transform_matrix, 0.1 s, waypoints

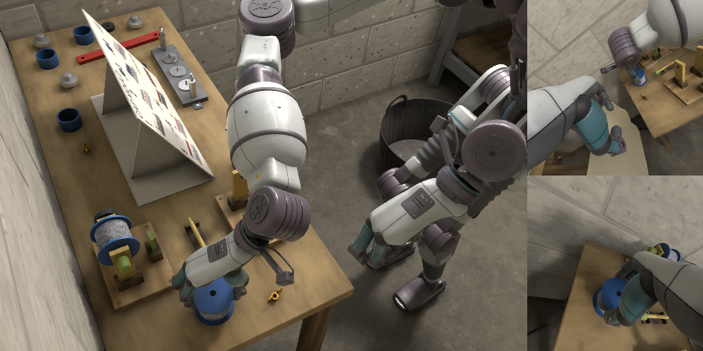R 850 157 48, 0 0 -100, 94 -34 0, 59, tips 21 17 153, 30 98 155, 6 96 155. L 589 292 214, 0 0 -100, -100 0 0, 24, tips 25 -27 133, 25 -89 135, 9 -54 92. Base. Camera 996 577 933, -32 -56 -76, -89 46 3
right matrix: 0.344 0.939 -0.001 0.850 0.939 -0.344 0.000 0.157 0.000 -0.001 -1.000 0.048; gripper: 0.059; thumb: 0.021 0.017 0.153; index: 0.030 0.098 0.155; middle: 0.006 0.096 0.155
left matrix: 0.002 -1.000 -0.004 0.589 -1.000 -0.002 0.000 0.292 0.000 0.004 -1.000 0.214; gripper: 0.024; thumb: 0.025 -0.027 0.133; index: 0.025 -0.089 0.135; middle: 0.009 -0.054 0.092
base: 0.000 0.000 0.000

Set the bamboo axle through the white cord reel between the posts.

right matrix: 0.342 0.940 -0.009 0.850 0.940 -0.342 0.002 0.158 -0.001 -0.009 -1.000 0.049; gripper: 0.045; thumb: 0.022 0.020 0.153; index: 0.030 0.095 0.155; middle: 0.006 0.096 0.154
left gripper: 0.025; index: 0.024 -0.089 0.135; middle: 0.009 -0.054 0.093
